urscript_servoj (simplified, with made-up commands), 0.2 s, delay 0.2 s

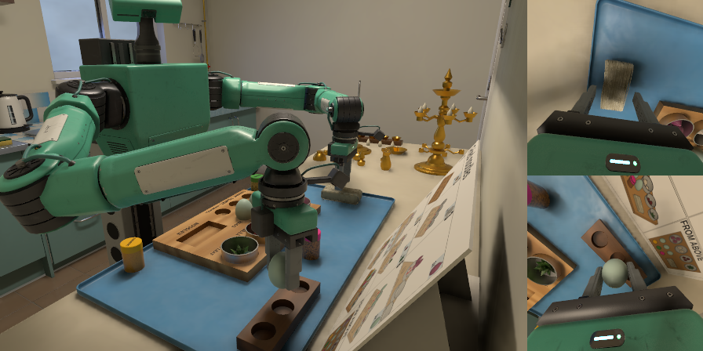R joints 73 44 -61 78 -106 104 -31, 692 -355 86, 0 0 -100, 86 -51 0, 44. L joints 84 37 -85 96 -95 92 61, 614 170 59, 1 0 -100, 4 -100 0, 70. Torso joints 551. Camera 908 -773 401, -49 82 -32, 86 51 -1
right: servoj([1.2787, 0.7616, -1.0618, 1.3594, -1.8523, 1.8077, -0.5325])
right: rq_move(153)
left: servoj([1.4639, 0.6528, -1.4783, 1.6816, -1.6599, 1.5986, 1.0678])
left: rq_move(94)
set_torso([0.551])

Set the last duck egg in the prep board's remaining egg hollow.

right: servoj([1.2950, 0.7364, -1.0491, 1.5570, -1.7994, 1.8927, -0.3456])
right: rq_move(159)
